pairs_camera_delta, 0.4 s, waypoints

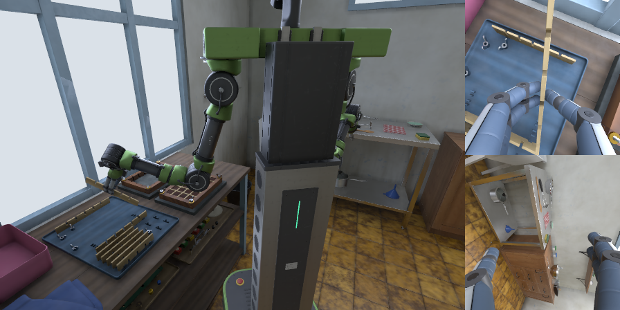R 728 -169 1402, 61 -5 79, 17 -97 -19, 126, tips 0 -75 146, 12 74 147, -12 74 147. L -557 161 1090, -42 83 37, 12 -35 93, 1, tips 0 10 145, 12 -9 146, -12 -8 147. Base. Camera 721, -1 -92 -40

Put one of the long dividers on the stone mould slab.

R: position x=+0 y=+0 z=+0 index index_x=+0 index_y=+0 index_z=+0 middle middle_x=+0 middle_y=+0 middle_z=+0 | L: position x=+5 y=-14 z=+33 rotation rx=-12.4 ry=+21.8 rz=+19.9 grip=-1 thumb thumb_x=+0 thumb_y=-9 thumb_z=-4 index index_x=+0 index_y=+8 index_z=-3 middle middle_x=+0 middle_y=+8 middle_z=-3 | base forward=+0 left=+0 turn_left=+0.0
